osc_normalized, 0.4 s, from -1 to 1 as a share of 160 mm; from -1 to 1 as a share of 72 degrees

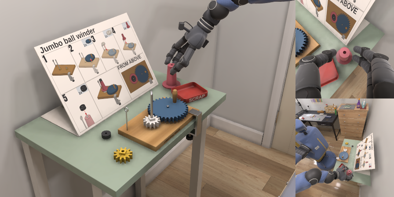R 741 -216 86, 38 46 -80, 76 -65 -1, 48, tips 0 -36 176, 15 35 178, -15 35 178. Base. Camera -44 681 651, 62 -60 -51, -70 -71 -1

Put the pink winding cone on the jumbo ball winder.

[-0.001, 0.002, -0.071, 0.000, 0.000, 0.000, 0.40, 0.000, 0.006, 0.003, 0.000, -0.006, 0.000, 0.000, -0.012, -0.003, 0.000, 0.000, 0.000]
